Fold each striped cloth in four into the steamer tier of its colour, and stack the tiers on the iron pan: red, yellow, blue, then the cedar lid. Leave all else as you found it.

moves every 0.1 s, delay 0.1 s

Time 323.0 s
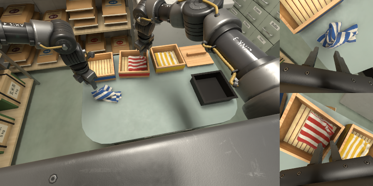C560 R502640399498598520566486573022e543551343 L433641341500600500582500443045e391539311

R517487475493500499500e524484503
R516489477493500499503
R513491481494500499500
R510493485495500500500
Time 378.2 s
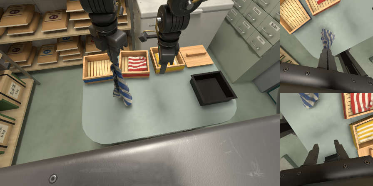C560 R520607341500600501500499600044e576513337 L473589335500600500582500442002e419503309

hold
hold
hold
hold
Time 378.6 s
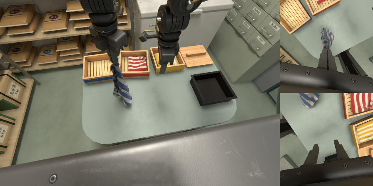C560 R520607341500600501500499600044e576513337 L473589335500600500582500442002e419503309

hold
hold
hold
R502502499500498500500 L501500500500504500500
R505503499500496500500 L502500501500508500500
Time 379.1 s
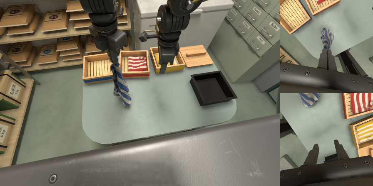C560 R520607341500600501500499600044e576513337 L473589335500600500581500442002e419503309

R508505499500495500500 L503500501500512500500
R509505499500495500500 L503499502500513500500
R510506498500494500500 L503499501500514500500
R510506498500493499500 L503500501500515500500
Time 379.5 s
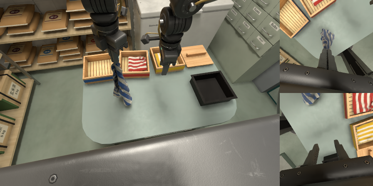C560 R522608341500600500493500600044e579515337 L474589335500600500572500431002e420503309

R511506498500493499500 L503500501500516500500
R511506498500493500500 L504500502500516500500
R512507498500493500500 L504500502501516500500e507494498
R513507498500493500500 L505501502501517500500
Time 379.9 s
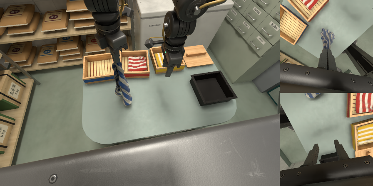C560 R527611340500600500484500599044e583516337 L475589336500600500556500417002e422502309

R514507498499493500500 L504500502500518500500
R513507498499492500500 L504500501500519500500
R512508498500492500500 L503500502500519500500
R512508498500492500500 L504500502500519500500
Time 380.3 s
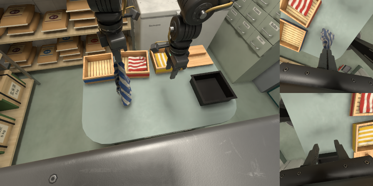C560 R531614340500600500474500597044e587519336 L476589337500600500535500406002e424500309

R511507498500493500500 L504500502500519500500
R511507499500493500500 L505500501500520500500
R511507498500493500500 L505500502500520500500
R510508498500492500500 L504500502500521500500
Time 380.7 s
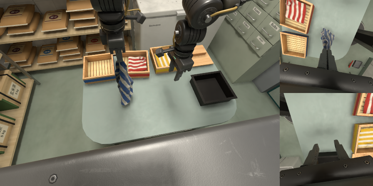C560 R536617339500600500465500594044e591521336 L478590337500600500510500401002e426500308

R509507498500492500500 L504500502500521500500
R508507498500493500500e504501499 L505500502500521500500e509494497
R507506498500493500500e503500498 L505500502500521500500
R506506498500494500500e503502499 L504500502500522500500
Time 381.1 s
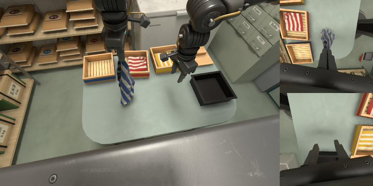C560 R539620338500600500456500590044e593522335 L480590338500600500483500401002e429498307

R504506498500494500500 L504500502501522500500
R502505498500495500500 L505500502500522500500
R501505498500495500500 L505500502500522500500
R501505498500495500500 L505500502500522500500
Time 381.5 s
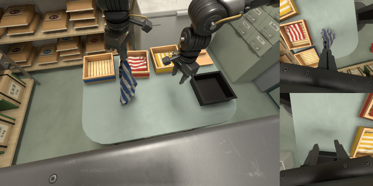C560 R541621338500600500450500587044e594523335 L481590339500600500459500409002e431497307

R501505498500495500500 L505500502501522500500
R500505498500495500500 L505500502500521500500
R500505499500495500500 L504500502500521500500
R500505499500495500500 L504500502500521500500
